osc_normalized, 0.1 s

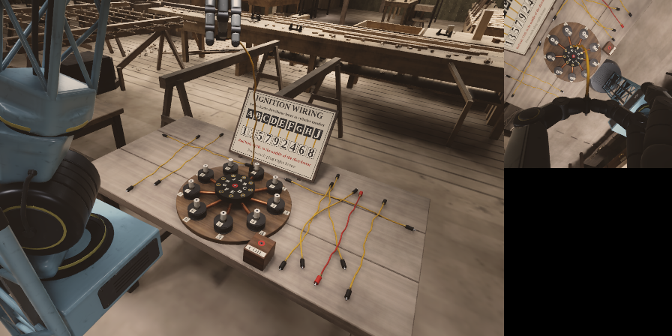R 595 0 1460, -13 -7 -99, -83 -53 15, 6, tips 0 -17 159, 30 99 174, 0 12 161, -30 100 174. Base. Camera -124 -454 1621, 75 35 -56, 46 -88 6

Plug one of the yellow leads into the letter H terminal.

[0.066, 0.103, 0.006, -0.008, -0.015, 0.007, 1.00, 0.000, 0.000, 0.000, 0.000, -0.006, 0.004, 0.000, -0.006, -0.006, 0.000, -0.006, 0.004, 0.000, 0.000, 0.000]
